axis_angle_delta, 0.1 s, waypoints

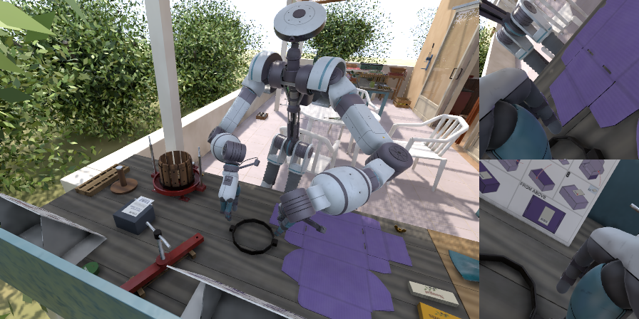R 673 165 105, -3 9 -100, 93 37 0, 23, tips 22 28 153, 22 88 155, 8 54 93. L 597 351 104, 11 -28 -95, 93 37 0, 23, tips 21 -28 153, 22 -88 155, 9 -54 93. Base. Camera 1170 630 743, -65 -57 -49, -67 74 4

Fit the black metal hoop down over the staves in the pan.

right position: 0.0 0.0 -1.1; rotation: -0.60 0.80 0.09 0.2; thumb: 0.0 0.0 0.0; index: 0.0 0.1 0.0; middle: 0.0 0.0 0.0
left position: 0.0 0.0 -1.0; rotation: -0.56 0.75 -0.35 0.2; gripper: 2.3; thumb: 0.0 0.0 0.0; index: 0.0 0.0 -0.1; middle: 0.0 0.0 0.0
base: 0.0 0.0 0.0
